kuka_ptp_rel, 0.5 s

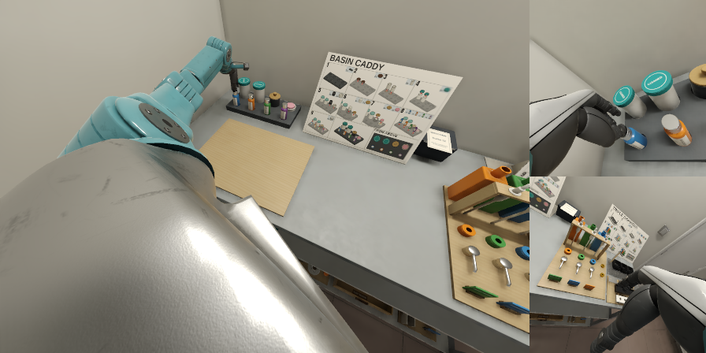R joints 37 60 0 120 61 -98 25, 459 -394 261, 0 0 -100, 100 0 0, 96, tips 15 -12 123, 21 106 124, 4 106 125. L joints 37 64 -2 45 39 -56 24, 436 783 104, 4 3 -100, -53 -85 -5, 7, tips 17 -49 120, 20 -90 128, 4 -52 122. Torso joints 314. Base. Camera 104 56 538, 32 47 -82, 83 -56 0

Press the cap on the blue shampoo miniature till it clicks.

R: PTP_REL {A1 0.06, A2 0.02, A3 0.01, A4 0.11, A5 0.04, A6 -0.09, A7 0.08}
L: PTP_REL {A1 1.61, A2 -0.57, A3 -1.32, A4 -1.24, A5 -1.67, A6 -0.41, A7 0.17}
L: GRIP(7.9)
